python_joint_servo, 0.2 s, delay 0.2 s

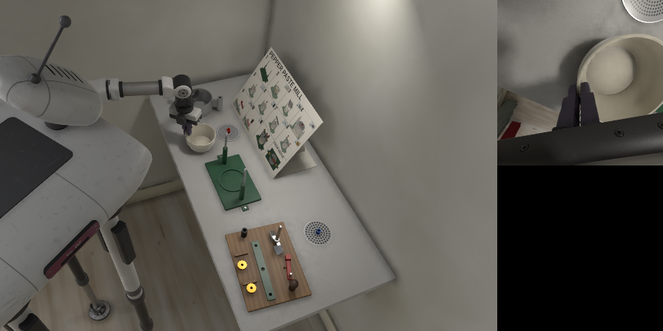R joints -65 89 91 113 89 85 123, 692 53 51, 1 -7 -100, 17 -98 7, 4. Torso joints 586. Camera -199 -634 1304, 56 26 -79, 52 -85 9
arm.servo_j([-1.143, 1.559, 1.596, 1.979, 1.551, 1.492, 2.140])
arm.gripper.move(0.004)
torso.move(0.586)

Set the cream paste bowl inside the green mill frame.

arm.servo_j([-1.183, 1.614, 1.522, 2.181, 1.485, 1.519, 1.902])
arm.gripper.move(0.000)
